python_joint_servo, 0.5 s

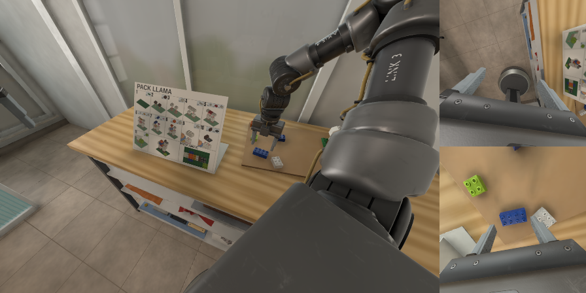R joints -18 133 -7 127 -42 16 27, 358 -486 70, 0 0 -100, -93 -37 0, 73. L joints 135 -4 -146 51 -82 69 126, 608 169 303, 0 0 -100, 0 -100 0, 110. Torso joints 608. Base. Head -39 43. Camera 114 -53 489, 57 -46 -68, -63 -78 0
right.servo_j([-0.313, 2.327, -0.125, 2.220, -0.740, 0.286, 0.479])
right.gripper.move(0.073)
left.servo_j([2.352, -0.077, -2.550, 0.895, -1.434, 1.208, 2.202])
left.gripper.move(0.110)
torso.move(0.608)
base.move(0.000, 0.000, 0.000)
head.move(-0.683, 0.750)

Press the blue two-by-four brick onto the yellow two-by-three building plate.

right.servo_j([-0.404, 2.286, -0.110, 2.216, -0.718, 0.201, 0.479])
head.move(-0.680, 0.750)
